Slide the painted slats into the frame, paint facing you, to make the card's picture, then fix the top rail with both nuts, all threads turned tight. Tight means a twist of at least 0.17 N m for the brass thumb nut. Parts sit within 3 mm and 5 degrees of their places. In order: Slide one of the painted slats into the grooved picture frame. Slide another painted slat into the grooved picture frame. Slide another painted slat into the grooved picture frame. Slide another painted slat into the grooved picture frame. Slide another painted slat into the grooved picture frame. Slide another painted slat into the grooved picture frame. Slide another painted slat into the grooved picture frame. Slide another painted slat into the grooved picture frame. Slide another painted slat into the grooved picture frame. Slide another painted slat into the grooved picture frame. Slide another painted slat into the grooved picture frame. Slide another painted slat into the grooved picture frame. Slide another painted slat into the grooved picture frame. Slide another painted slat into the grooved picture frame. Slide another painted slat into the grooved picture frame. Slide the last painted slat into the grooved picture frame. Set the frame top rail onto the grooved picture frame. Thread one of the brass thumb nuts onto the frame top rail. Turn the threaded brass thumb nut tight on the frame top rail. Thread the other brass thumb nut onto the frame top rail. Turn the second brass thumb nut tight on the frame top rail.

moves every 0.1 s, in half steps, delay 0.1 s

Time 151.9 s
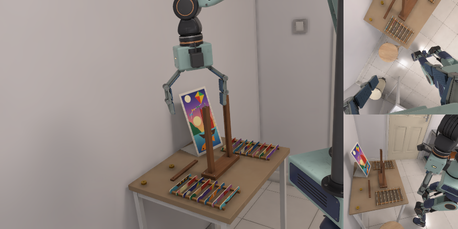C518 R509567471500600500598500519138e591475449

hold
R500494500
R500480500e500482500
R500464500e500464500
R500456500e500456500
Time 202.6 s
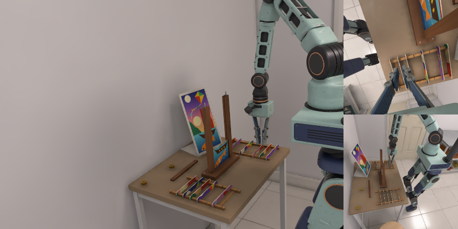C518 R584651587499600499421500562014e599495574

R512518516
hold
hold
hold
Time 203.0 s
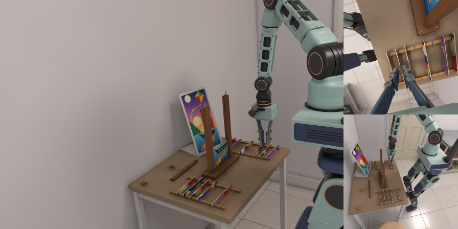C518 R588656591500600500421500561014e601500578

R500500500
hold
R500510500
R500526500
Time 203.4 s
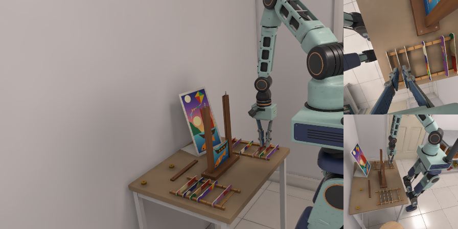C518 R587656591500600500421500561014e601500578

R500534500
R500534500
R501524503
hold
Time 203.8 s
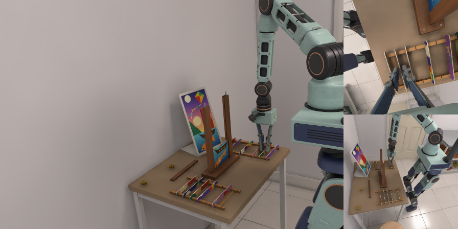C518 R588662591500600500421500561014e597505580

hold
R501500498500500500486
hold
R500500500
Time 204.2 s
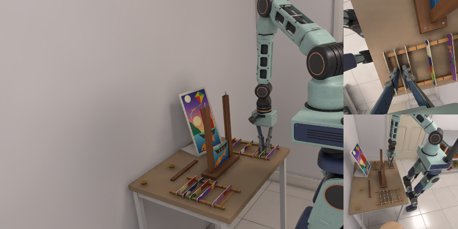C518 R588664591500600500421500561010e596507581

hold
hold
hold
R500496500
R500474500
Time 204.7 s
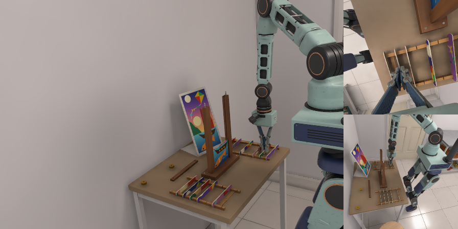C518 R588664591500600500421500561001e596506581

R498446499
R495420497
R490406493
R480404487498500499500
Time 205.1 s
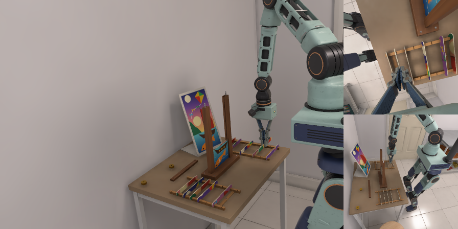C518 R587653591500600500421499562001e602497576

R468404479
R458408473
R452410470
R449412468
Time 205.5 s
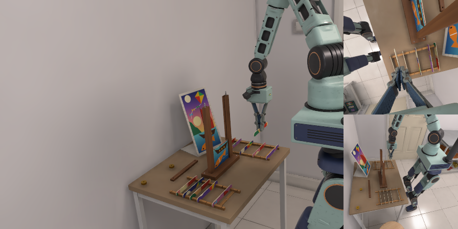C518 R581632587500600501421500562001e610482563

R446412469
R446414469
R446416469
R444416468
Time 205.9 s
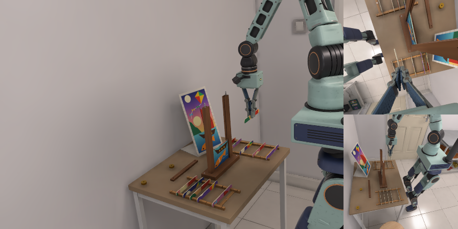C518 R568611580500600501421500562001e612471545

R443418467
R438420472
R431424477
R420432480
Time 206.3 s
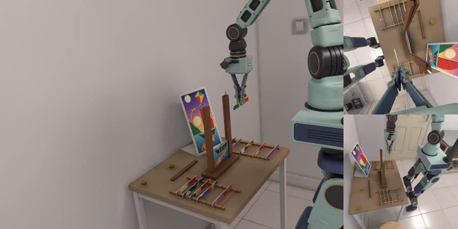C518 R558595574500600500421500562001e611467536

R415442482
R415454484
R424470489
R445490493
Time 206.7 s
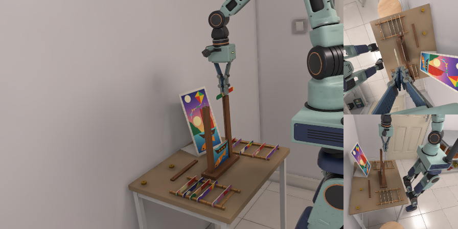C518 R541582570501600500421501562001e607467535

R468508497
R486510497
hold
hold
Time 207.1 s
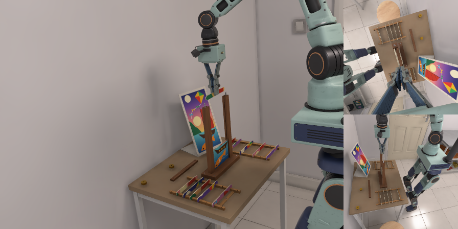C518 R532582569501600500421501562001e603469539

hold
R501520503
R499542502
R500546500
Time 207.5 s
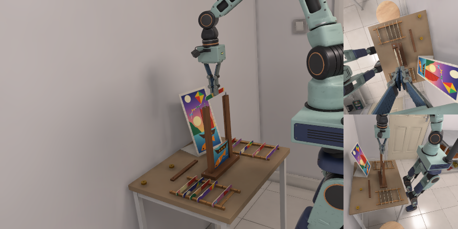C518 R532585570500600500421500561001e601470541

R501542498
R500554500501500503500
R500576500503500504500
R500592500503500504500
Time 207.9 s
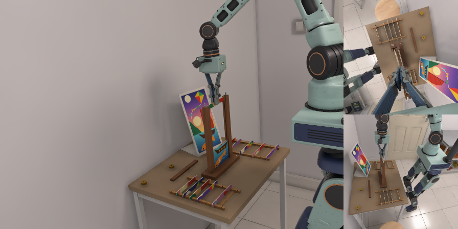C518 R532594569500600500421500562001e599472545

R500600500503502504500
R500602500503500504500
R500602500
R498600499504500502500
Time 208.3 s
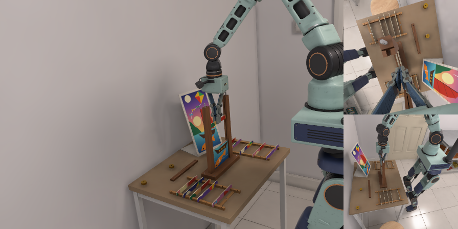C518 R533615569498600500421498562001e591480554

R500592500
R500568500
R499544502501500503510
R500522500502500501508
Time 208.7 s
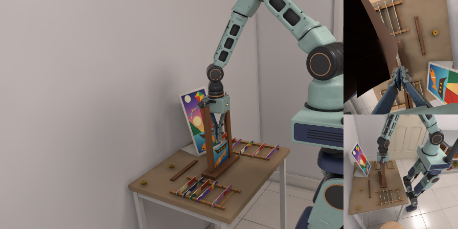C518 R533635569498600502421497562001e580490559

R500506500
R500498500500500500500
hold
hold
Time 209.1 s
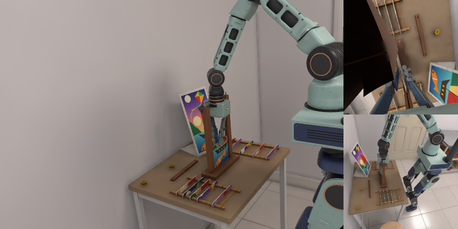C518 R533638569497600502421496562014e578491560

hold
R500468500
R505436498
R522422489
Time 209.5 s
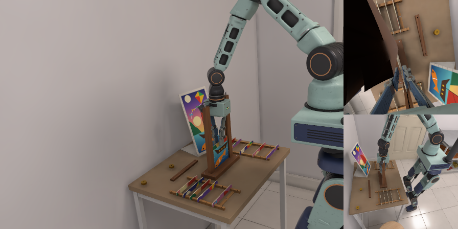C518 R532635569497600502421497562014e579490559

R536428479
R540442467
R537462452
R520484433497500496500e511478470
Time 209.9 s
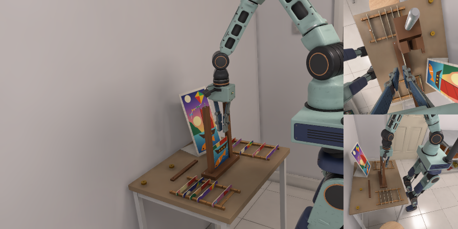C518 R539620565497600503421496562014e591478551

R499502420
R477518411
R462530410498500499500
R450542415
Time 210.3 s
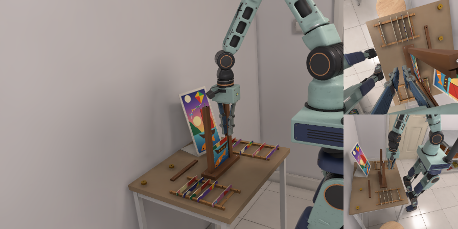C518 R539619549498600502421497562014e588475544

R443548424498500499500
R434554437498500499500
R429558451498500499500
R422562463
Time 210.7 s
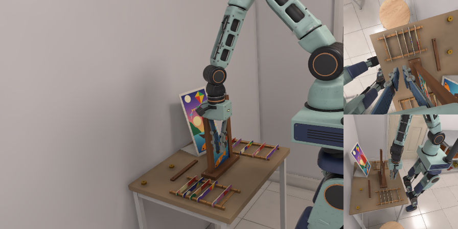C518 R527629533499600501421499562014e570483540

R419564473
R430570483499500502500
R444576491
R465570497500500500500
